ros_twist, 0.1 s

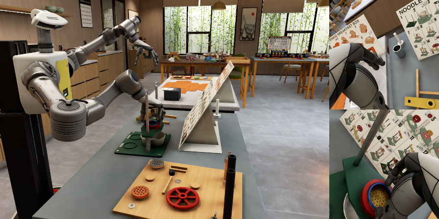R 552 -237 113, -1 3 -100, 98 18 0, 29, tips 14 18 123, 17 79 123, 7 48 70, -11 46 62. L 552 199 334, 0 0 -100, -100 0 0, 104, tips 9 10 133, 26 -112 135, 6 -113 135, -10 -43 73. Base. Camera 470 -1282 492, 12 95 -29, 99 -13 -1

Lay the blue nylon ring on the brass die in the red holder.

right_twist: {linear: {x: 0.000, y: 0.000, z: 0.000}, angular: {x: 0.00, y: 0.00, z: 0.00}}
right_gripper: {position: 0.026}
right_thumb: {thumb_x: 0.000, thumb_y: -0.030, thumb_z: 0.000}
right_index: {index_x: -0.006, index_y: 0.037, index_z: 0.012}
right_middle: {middle_x: 0.000, middle_y: 0.000, middle_z: 0.000}
right_ring: {ring_x: 0.000, ring_y: 0.000, ring_z: 0.000}
left_twist: {linear: {x: 0.000, y: 0.000, z: 0.000}, angular: {x: 0.00, y: 0.00, z: 0.00}}
left_gripper: {position: 0.104}
left_thumb: {thumb_x: 0.000, thumb_y: 0.000, thumb_z: 0.000}
left_index: {index_x: 0.000, index_y: 0.000, index_z: 0.000}
left_middle: {middle_x: 0.000, middle_y: 0.000, middle_z: 0.000}
left_ring: {ring_x: 0.000, ring_y: 0.000, ring_z: 0.000}
cmd_vel: {linear: {x: 0.000, y: 0.000}, angular: {z: 0.00}}
